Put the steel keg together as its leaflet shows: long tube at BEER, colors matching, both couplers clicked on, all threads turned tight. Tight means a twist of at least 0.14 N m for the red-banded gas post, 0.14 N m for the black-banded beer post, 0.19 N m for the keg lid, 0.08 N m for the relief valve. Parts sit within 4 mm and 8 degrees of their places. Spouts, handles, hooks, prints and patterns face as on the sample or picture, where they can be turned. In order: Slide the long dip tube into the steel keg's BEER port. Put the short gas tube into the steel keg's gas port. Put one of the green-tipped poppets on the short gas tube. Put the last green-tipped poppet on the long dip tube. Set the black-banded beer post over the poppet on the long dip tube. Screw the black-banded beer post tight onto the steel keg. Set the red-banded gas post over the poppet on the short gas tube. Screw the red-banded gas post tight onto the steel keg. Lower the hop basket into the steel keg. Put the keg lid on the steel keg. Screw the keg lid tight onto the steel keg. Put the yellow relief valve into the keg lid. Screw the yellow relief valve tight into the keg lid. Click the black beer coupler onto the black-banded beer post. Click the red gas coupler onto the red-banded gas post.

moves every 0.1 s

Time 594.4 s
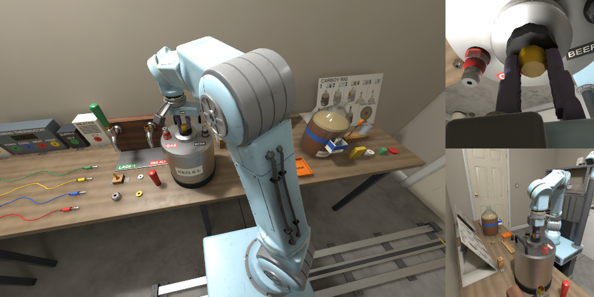C547 R465592360499600500597501477023e510527293

R503501504500555500500
R504501503500555499500
R505501503500556500500
R505501502500556500500e489502493
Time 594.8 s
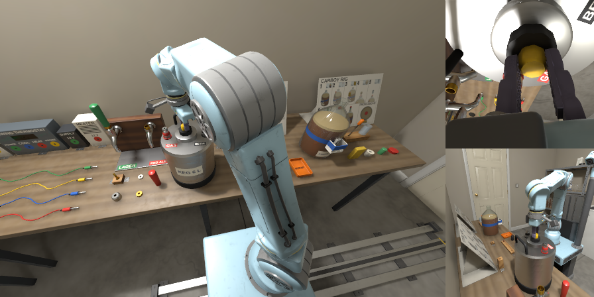C547 R466592361499600500548501412023e507527292

R505501501500555499500
R505501499500554500500
R505501498500555500500
R505501498500555500500
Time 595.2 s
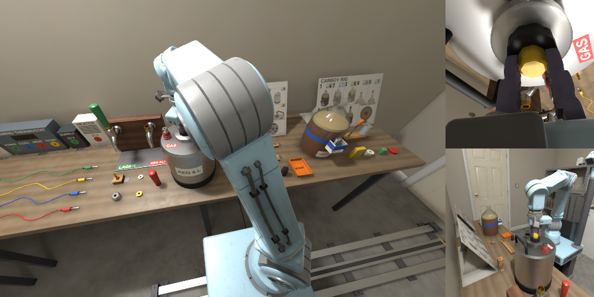C547 R468592361500600500467500406023e503528288

R504501497500555500500
R504501496500555500500
R503501495500556500500
R502501496500549500500e484506489
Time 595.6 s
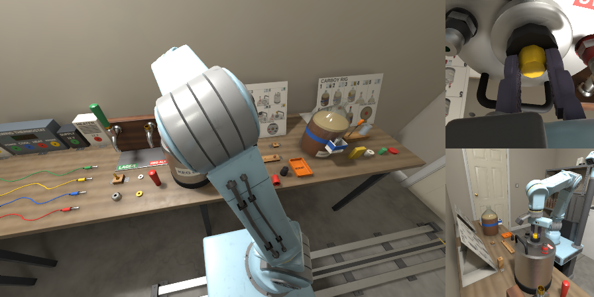C547 R470592360500600500408500461023e498529284

R501501496500539500500e477510488
R500501497500529500500e474513489
R500501498500522500500e476513491
R500501499500513500500
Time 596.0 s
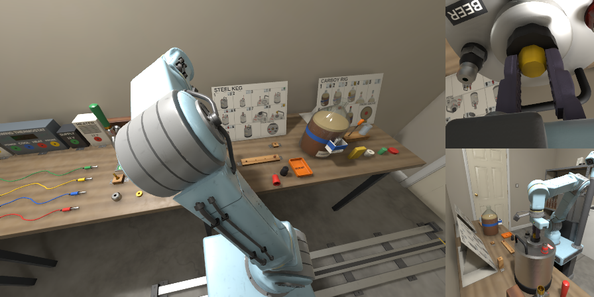C547 R470592358500600500400500508023e488534279

hold
R501501500500501500500
hold
R500500500
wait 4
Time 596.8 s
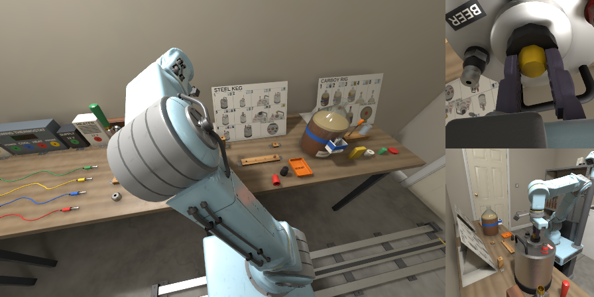C547 R470592358500600500401500512023e487535279

R501500500500500500510
R501500500500500500508e496502499
Re495503499
R500501500
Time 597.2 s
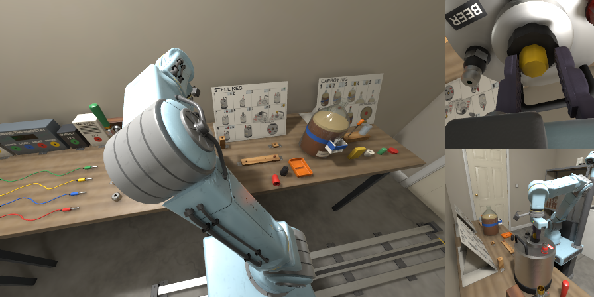C547 R470592358500600500401500512031e486535279

R500501500500500500504
R500500500
R501500500
R503499500e497502499
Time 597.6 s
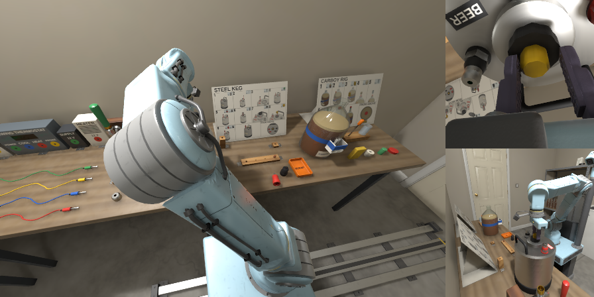C547 R471592358500600500401500512035e486535279

R503494500e495503498
R501487499e494504498
R509484500e495503497
R522486500e500500497
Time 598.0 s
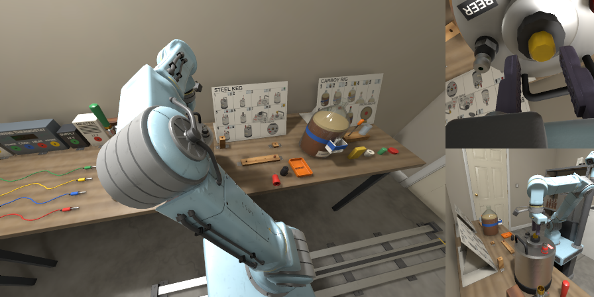C547 R474587358500600500401500512035e484537278

R538492500e510493498
R550499499500499500500
R557505499500498500500
R559509498500498500500
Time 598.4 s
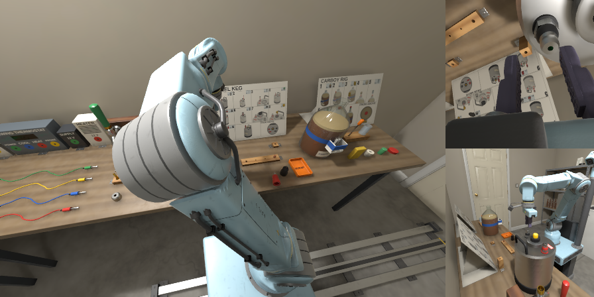C547 R496587358500600500400500510035e491532277

R559513498500498500503
R558516498500498499500
R557519498500498499505e524490510
R557521498500498500500
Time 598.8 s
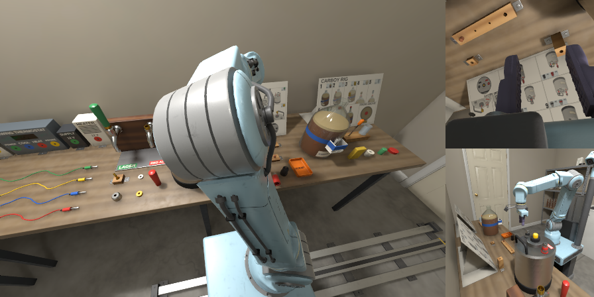C547 R522595357500600500400500507040e501527279

R555523498500498500500
R553526498500497500500
R552528497500497500503
R550529497500498500500
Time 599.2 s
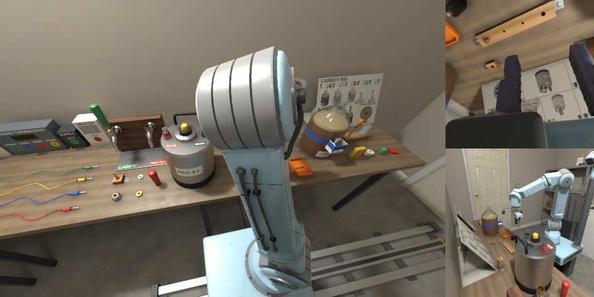C547 R545606356500600500400500503043e510525287

R548531497500498500500e506507533
R548534496500498500500e493517545
R545536496500498499500e495521550
R544538497500498499500e510518547
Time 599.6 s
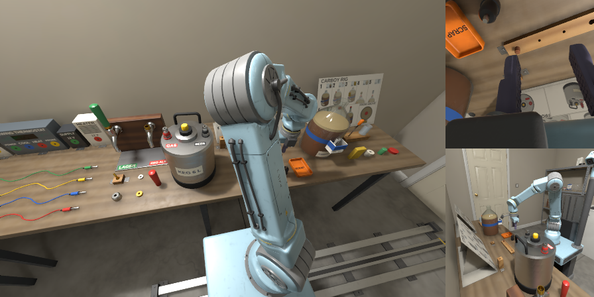C548 R566622355500600500400500500043e511531305

R541539497500498500500e525512540
R535539496e530511535
R527535497
R516527498
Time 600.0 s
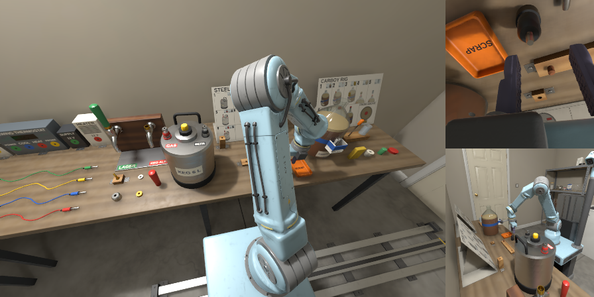C548 R579638353500600499400500499043e522537322

R508517499
hold
R501501500
hold
hold
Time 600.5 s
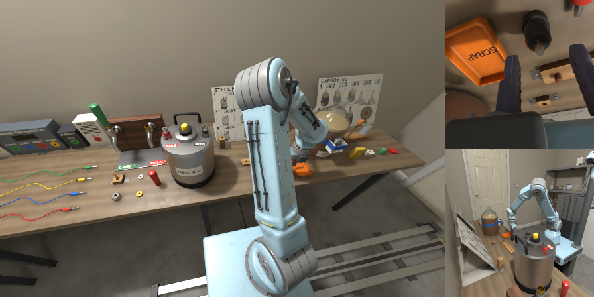C547 R581641353500600500400500499043e524539325

R499506501500499500493
R497513502501499500500
R497518502
R498518501
